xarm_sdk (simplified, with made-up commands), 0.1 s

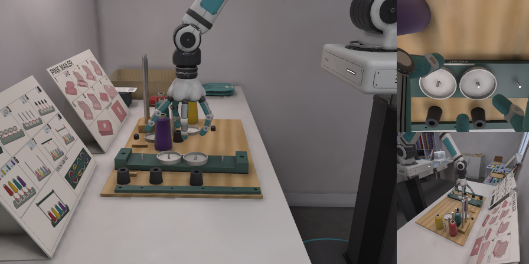R 584 63 111, 1 1 -100, -54 84 0, 79, tips 0 -48 147, 104 -34 136, 28 38 147, -28 38 147, -104 -34 136. Base. Camera 562 1058 471, -1 -94 -35, -100 1 1
arm.set_servo_cartesian([584.3, 63.0, 110.8, 179.9, 0.5, -147.6])
arm.set_gripper_position(426)
arm.move_thumb(0.0, -47.9, 146.6)
arm.move_index(104.5, -33.7, 135.6)
arm.move_middle(27.8, 38.4, 146.5)
arm.move_ring(-28.1, 38.3, 146.5)
arm.move_little(-104.4, -33.9, 135.6)
base.move(0.0, 0.0, 0.0)

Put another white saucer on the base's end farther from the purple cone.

arm.set_servo_cartesian([606.8, 27.8, 145.4, 179.8, 0.1, -161.2])
arm.set_gripper_position(430)
arm.move_thumb(0.0, -47.8, 146.6)
arm.move_index(109.6, -35.1, 132.0)
arm.move_middle(27.9, 38.5, 146.5)
arm.move_ring(-28.3, 38.6, 146.5)
arm.move_little(-109.6, -35.4, 131.5)
base.move(-0.1, 0.1, 0.0)
